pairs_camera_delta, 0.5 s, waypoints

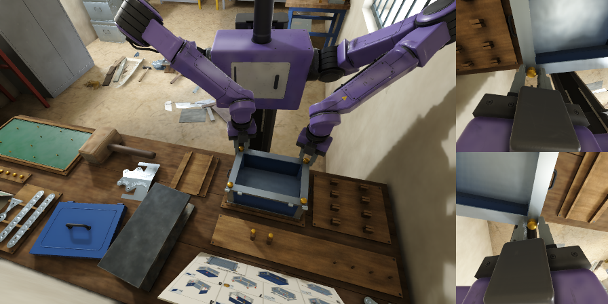R 50 -17 814, 4 62 78, -99 12 -4, 27. L 281 27 766, 5 62 78, -83 -41 37, 27. Base. Camera 765, -4 -62 -78

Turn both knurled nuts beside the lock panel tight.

R: position x=-1 y=+1 z=-1 rotation rx=-1.1 ry=-16.3 rz=-20.7 grip=-27 | L: position x=+1 y=+1 z=+0 rotation rx=-1.2 ry=-16.6 rz=-21.0 grip=-27 | base forward=+0 left=+0 turn_left=+0.0
